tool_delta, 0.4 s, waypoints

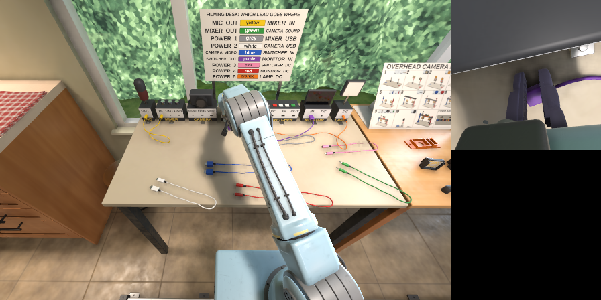R 19 651 745, 1 93 37, 100 0 -3, 15. Base. Head 0 49. Camera 1469, 0 75 66, 100 0 0

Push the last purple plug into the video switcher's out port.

R487500495498488503500 B500500500 E499500
